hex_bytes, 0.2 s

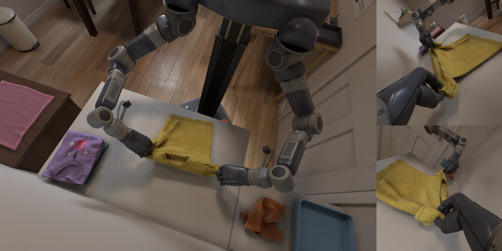R -131 748 227, 13 99 -6, 90 -15 -41, 0, tips 16 41 123, 21 57 125, 4 56 124, -12 53 122, -28 54 109. L 208 749 116, -14 99 3, 97 15 -19, 0, tips 15 -42 122, 21 -56 125, 4 -57 124, -13 -53 122, -28 -54 109. Base. Camera 1615, 7 91 41, 100 -7 0

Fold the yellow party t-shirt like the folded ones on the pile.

67381E81A8007EA85CFFF80080080080080080080080080080080080080080080067F7C78197EB7F67A1FFF800800800800800800800800800800800800800800800800800800
